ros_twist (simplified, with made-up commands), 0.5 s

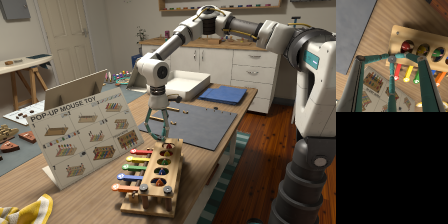R 548 -74 108, 0 0 -100, 24 97 0, 22, tips 0 -17 199, 15 9 199, -15 9 199. Base. Camera 313 690 612, 23 -87 -44, -97 -23 -4

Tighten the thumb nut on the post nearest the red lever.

twist: {linear: {x: 0.001, y: 0.000, z: 0.002}, angular: {x: 0.00, y: 0.00, z: 0.83}}
gripper: {position: 0.031}
thumb: {thumb_x: 0.000, thumb_y: -0.018, thumb_z: 0.003}
index: {index_x: 0.020, index_y: 0.009, index_z: 0.004}
middle: {middle_x: -0.019, middle_y: 0.011, middle_z: 0.004}
cmd_vel: {linear: {x: 0.000, y: 0.000}, angular: {z: 0.000}}
